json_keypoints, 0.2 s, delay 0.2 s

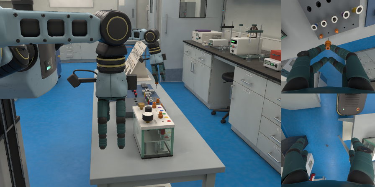R 349 -382 279, 0 0 -100, 0 100 0, 112, tips 19 -66 131, 19 66 131, -19 66 131, -19 -66 131. L 563 374 185, 21 -5 -98, 25 97 1, 7, tips 18 11 131, 19 -12 131, -19 -7 129, -19 8 129. Base. Camera 375 -918 540, 6 95 -32, 100 -7 0
{"right": {"points": [349.4, -382.5, 399.1, 349.1, -448.2, 279.1, 349.2, -316.5, 279.1], "thumb": [18.6, -65.8, 131.2], "index": [18.6, 65.7, 131.2], "middle": [-18.6, 65.7, 131.2], "ring": [-18.6, -65.7, 131.2]}, "left": {"points": [537.5, 380.2, 302.5, 566.0, 387.5, 185.4, 559.2, 361.3, 185.2], "thumb": [18.4, 10.9, 130.8], "index": [18.6, -12.4, 131.1], "middle": [-18.6, -7.5, 129.1], "ring": [-18.6, 7.8, 129.1]}, "base": [0.0, 0.0, 0.000]}

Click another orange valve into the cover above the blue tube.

{"right": {"points": [349.6, -382.9, 398.9, 349.5, -448.6, 278.8, 349.6, -316.9, 278.9]}, "left": {"points": [521.0, 249.9, 336.3, 547.1, 245.0, 218.8, 536.5, 228.0, 218.9], "thumb": [18.4, 7.3, 129.6], "index": [18.6, -5.7, 129.0], "middle": [-18.6, -7.6, 128.8], "ring": [-18.6, 7.3, 128.9]}}
